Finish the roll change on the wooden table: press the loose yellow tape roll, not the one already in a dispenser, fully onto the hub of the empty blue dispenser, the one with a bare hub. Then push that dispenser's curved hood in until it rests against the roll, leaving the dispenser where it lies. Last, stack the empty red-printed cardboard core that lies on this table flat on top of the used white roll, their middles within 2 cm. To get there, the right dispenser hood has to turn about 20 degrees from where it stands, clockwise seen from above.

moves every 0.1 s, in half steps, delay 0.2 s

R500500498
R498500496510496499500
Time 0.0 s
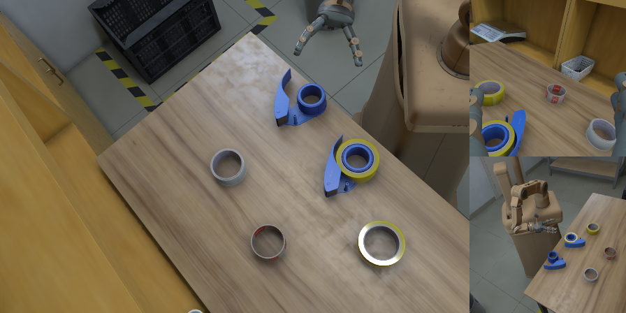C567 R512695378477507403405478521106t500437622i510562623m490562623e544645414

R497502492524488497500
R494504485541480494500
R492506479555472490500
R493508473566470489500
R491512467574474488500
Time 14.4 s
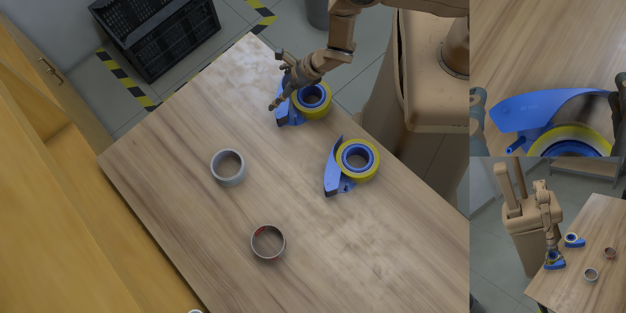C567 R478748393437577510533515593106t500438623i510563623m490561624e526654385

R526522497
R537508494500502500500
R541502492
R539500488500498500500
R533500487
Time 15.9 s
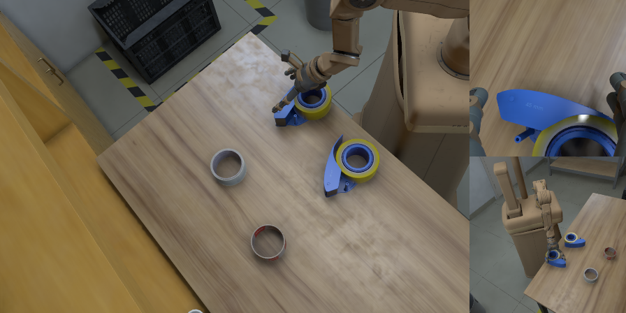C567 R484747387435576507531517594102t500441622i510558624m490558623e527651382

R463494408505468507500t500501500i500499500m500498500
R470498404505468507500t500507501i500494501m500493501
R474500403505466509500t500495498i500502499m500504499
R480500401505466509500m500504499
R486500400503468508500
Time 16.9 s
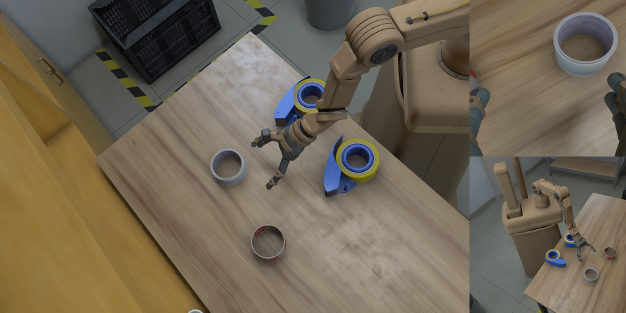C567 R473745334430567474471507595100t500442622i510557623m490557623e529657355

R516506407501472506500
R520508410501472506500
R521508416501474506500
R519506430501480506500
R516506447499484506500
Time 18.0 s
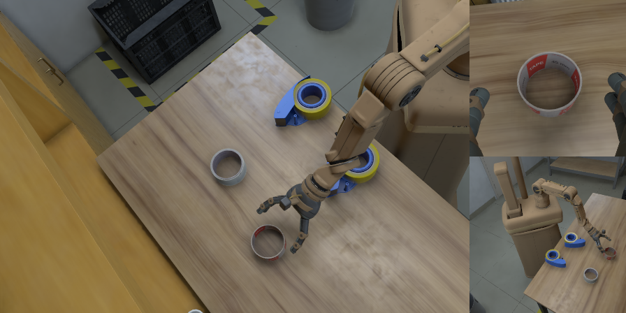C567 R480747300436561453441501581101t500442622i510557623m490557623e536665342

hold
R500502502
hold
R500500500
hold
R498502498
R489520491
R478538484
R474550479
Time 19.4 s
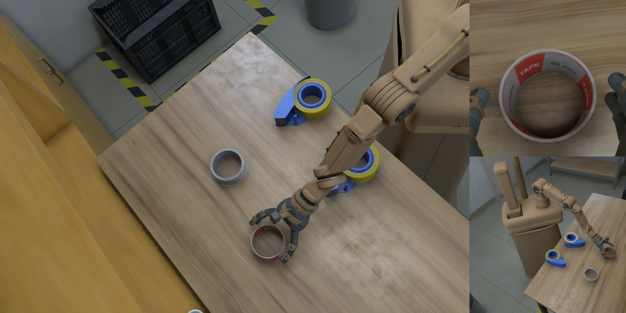C567 R473761295436561453441501581101t500442622i510557623m490557623e539690344

R500500500
hold
hold
Rt500504500i500497500m500497500
Rt500506500i500495500m500495500
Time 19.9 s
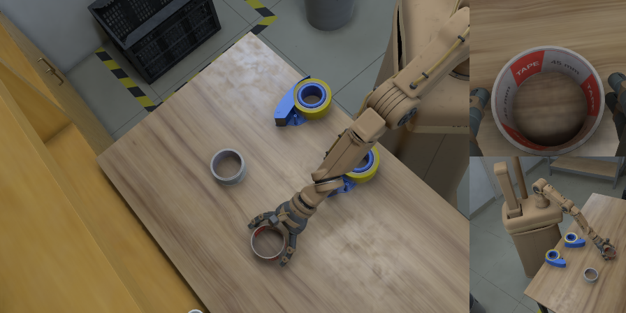C567 R472763295436561453441501581100t500442622i510556623m490557623e539691345

Ri500495500
Ri500495500m500496500
Rt500502500i500495500m500496500
Rt500502500i500495500m500495500
Rt500503500i500495500
Rt500503500i500495500m500495500
Rt500503500i500495500m500495500
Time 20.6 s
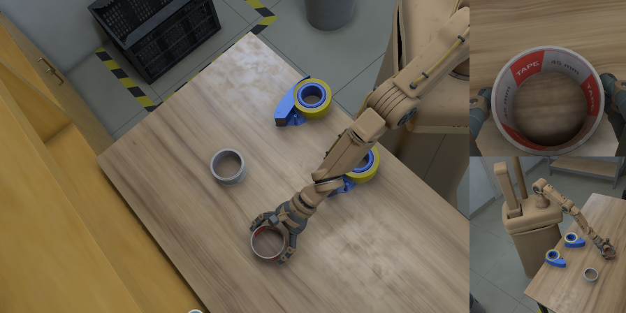C567 R472763295436561453441501581084t500449622i510547623m490548623e539691345

Rt500503500i500495500m500495500
Rt500501500i500495500m500495500
Ri500499500m500499500
Rt500506501i500497501m500497501
Rt500511501i500494501m500495501
Rm500493500
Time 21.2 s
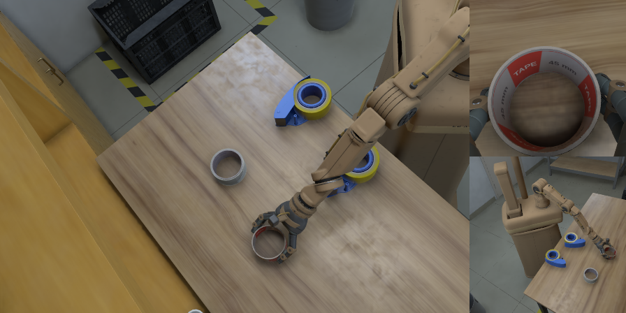C567 R472763295436561453441501581079t500451622i510543623m490544623e539691345

Rt500511500i500491500m500491500
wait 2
Rm500491500
R500496500
R498476502
R493450505
R482434522500506500500
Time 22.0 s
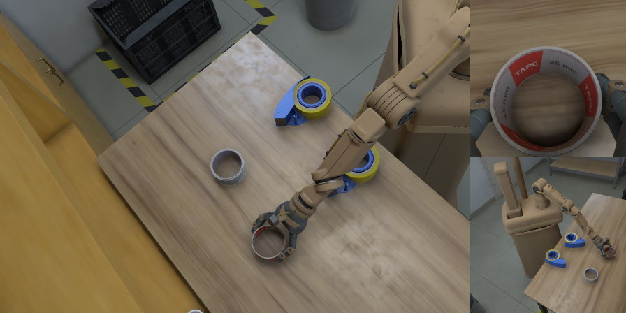C567 R472762295436561453441501581075t500453622i510542623m490543623e538687344

R470432541500512500500
R455448562500516500500
R445470581502520498500
R446486589502522500500
R448494591500524500500
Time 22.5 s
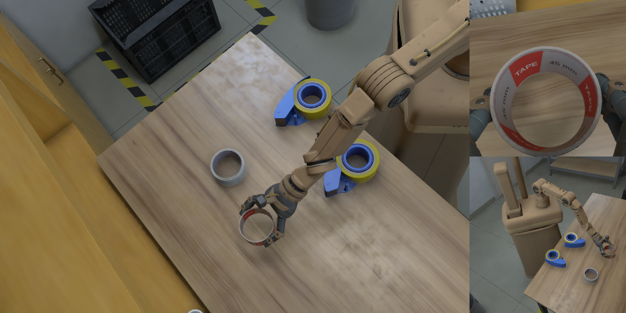C567 R464746307432561459449501586075t500453622i510542623m490543623e531670348

R452498595500524500500
R458500596500524500500
R464502593502522500500
R469506585502520502500
R479514562502516502500
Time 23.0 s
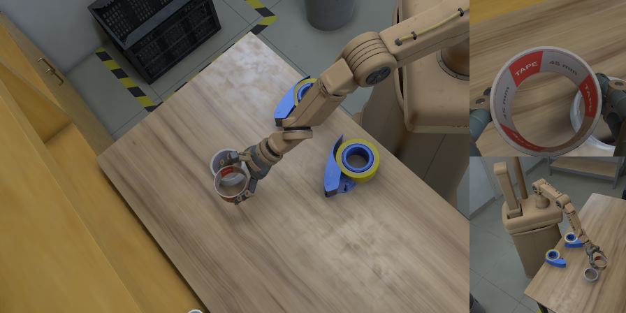C567 R450745333426562475469501595075t500453622i510542623m490543623e527670359

R490522537500510500500
R496516516
hold
hold
hold
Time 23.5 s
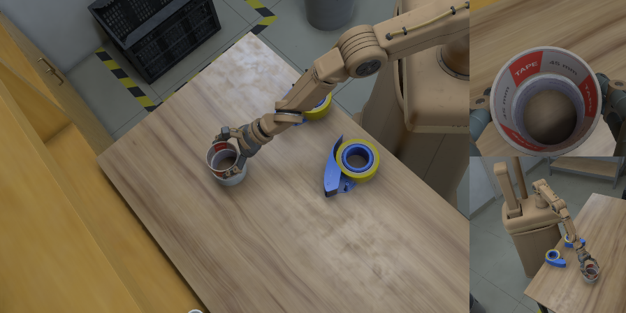C567 R446748346423562482478501598075t500453622i510542623m490543623e526675364

hold
hold
R500498496
hold
R500500498
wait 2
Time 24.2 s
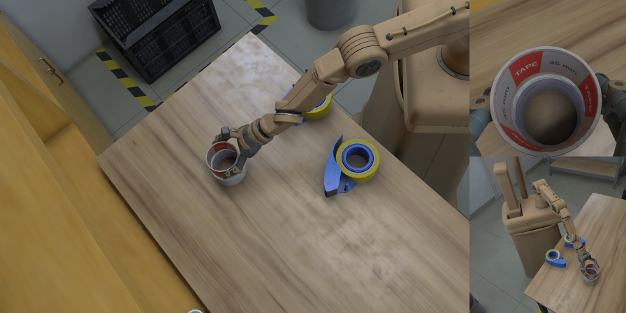C567 R446748346423561482478501598075t500453622i510542623m490543623e526675363

R502508500
R504516500
R504516500
R502512498
R500506498
hold
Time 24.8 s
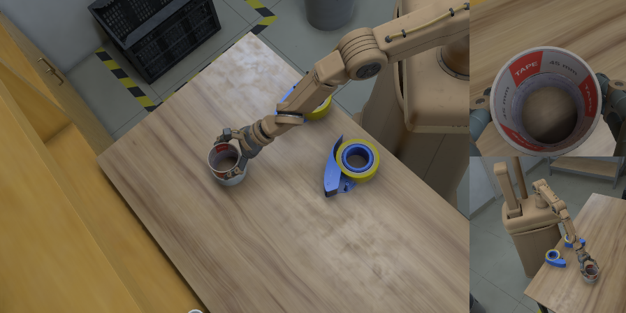C567 R447751346423561482478501598075t500453622i510542623m490543623e526678364

hold
Rt500508501i500494500m500494500
Rt500503500i500498500m500498500
Rt500499500i500501500m500501500
Rt500499500i500501500m500501500
Rt500498500i500502500m500502500
Rt500498500i500502500m500502500
Rt500495500i500507500m500506500
Rt500493500i500510500m500508500
Rt500495500
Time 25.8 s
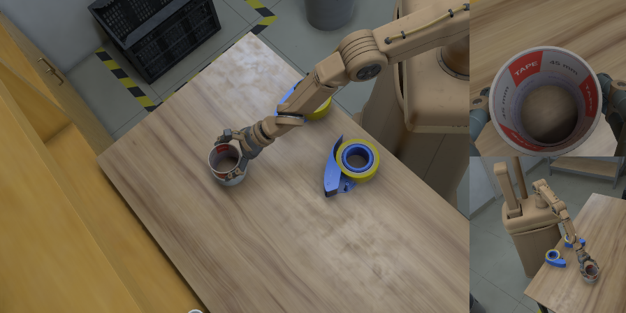C567 R447751346423562482478501598085t500448622i510547623m490548623e526678364

hold
Rm500502500
hold
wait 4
R510480501t500495500i500505500m500505500
R522460504t500492500i500509500m500509500
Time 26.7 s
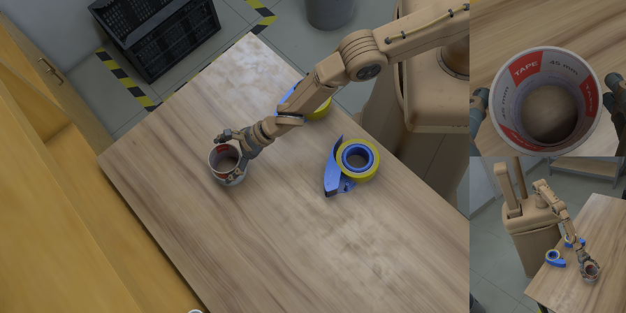C567 R447751346423561482478501598096t500444622i510554623m490554623e526678364

R534446506
R540438506i500504500m500504500
R538446506
R530460505
R516480502
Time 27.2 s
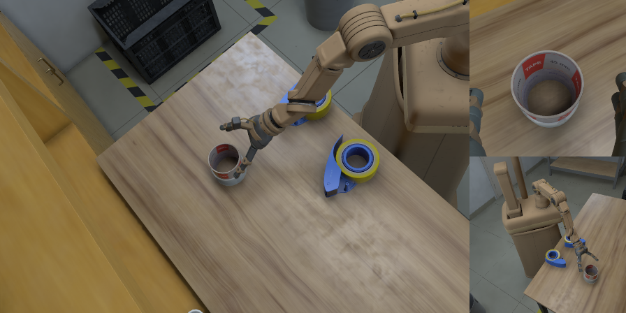C567 R456737348423561482478501598106t500436622i510563623m490563623e526657364

R504494500
hold
hold
hold
hold
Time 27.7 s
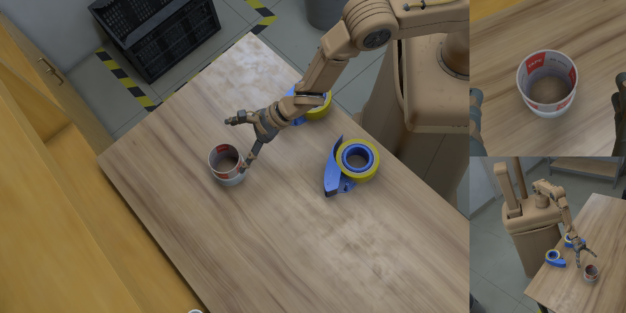C567 R458735348423561482478501598106t500436622i510563623m490563623e527654364

hold
hold
hold
hold
hold
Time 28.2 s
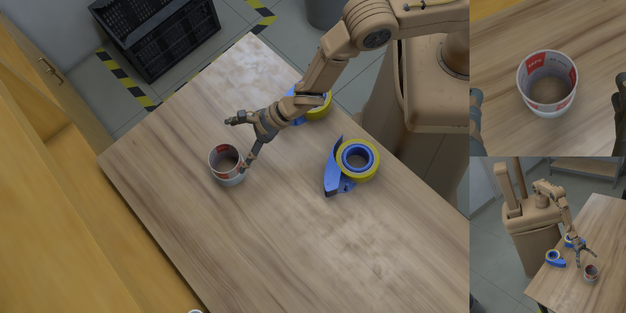C567 R458735348423561482478501598106t500436622i510563623m490563623e527654364

done
